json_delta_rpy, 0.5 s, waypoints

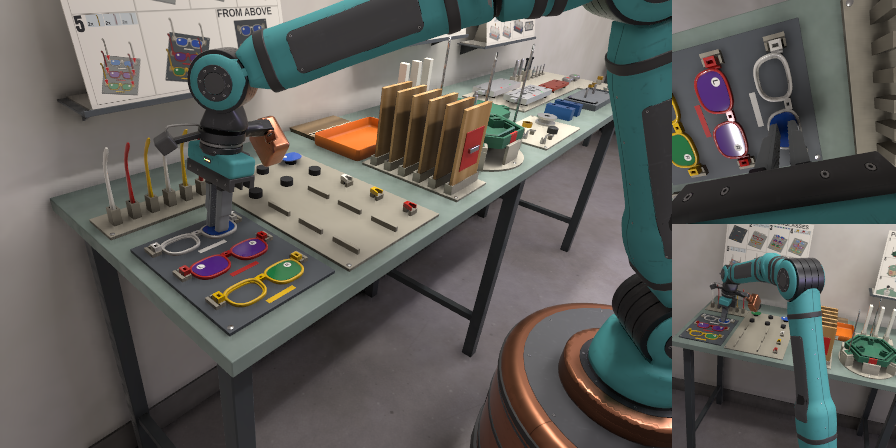R 862 16 785, 9 11 -99, 76 -65 0, 13. Camera 668 658 1173, 0 -86 -51, -100 -4 6

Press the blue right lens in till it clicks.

{"arm": {"position": {"x": 0.1, "y": -0.1, "z": -7.4}, "rotation": {"roll": -0.1, "pitch": 0.3, "yaw": -0.5}}}
